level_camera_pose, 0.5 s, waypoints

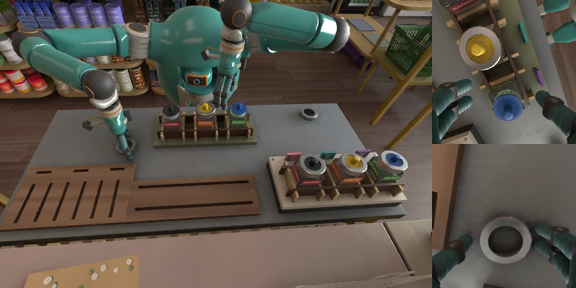R -271 578 461, 0 100 0, -41 0 91, 78, tips 0 -48 145, 12 47 147, -12 47 147. L 48 440 557, -2 100 -1, 37 2 93, 79, tips 0 48 146, 12 -47 147, -12 -47 147. Base. Camera 595, 3 77 63, 100 -4 0
R432645365500600500459500591078t500500500i500500500m500500500 L512610389498600499537502593079t500500500i500500500m500500500 B500500500

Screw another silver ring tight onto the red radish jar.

R432644365501600500459500591078i500501500 L527615394498600500462500593079
